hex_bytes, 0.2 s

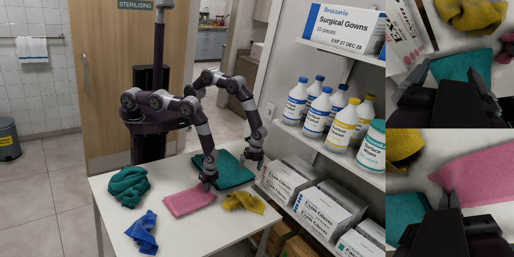R 179 974 1097, 3 100 2, -88 4 -48, 7. L 407 865 1175, -1 100 1, -100 -1 -10, 94. Base. Camera 1815, 5 48 87, 99 -10 0

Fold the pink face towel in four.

7FF87673486E7F7801F3B800800800800800800000800800800
